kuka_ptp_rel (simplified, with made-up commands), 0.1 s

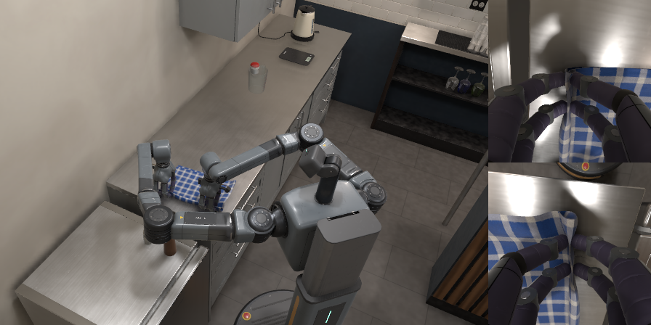R joints 101 -13 -99 87 102 -79 -43, 435 307 940, 0 1 -100, -79 62 0, 0, tips 22 -9 177, 22 10 177, -22 13 177, -22 -7 177. L joints 105 80 -109 88 -87 86 -30, 574 484 938, 0 0 -100, 79 -61 0, 1, tips 22 7 176, 22 -13 176, -22 -10 177, -22 9 177. Torso joints 608. Camera -801 678 2449, 67 -28 -69, -33 -94 7

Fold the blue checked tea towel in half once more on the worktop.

R: SET_thumb({thumb_x 0.0, thumb_y -2.2, thumb_z 1.5})
R: SET_index({index_x 0.0, index_y 1.7, index_z 2.6})
R: SET_middle({middle_x 0.0, middle_y 2.7, middle_z 1.7})
R: SET_ring({ring_x 0.0, ring_y -2.5, ring_z 2.7})
L: GRIP(0.0)
L: SET_thumb({thumb_x -0.1, thumb_y 2.0, thumb_z 1.6})
L: SET_index({index_x 0.0, index_y -1.7, index_z 1.6})
L: SET_middle({middle_x 0.0, middle_y -1.8, middle_z 1.6})
L: SET_ring({ring_x 0.0, ring_y 1.8, ring_z 1.6})
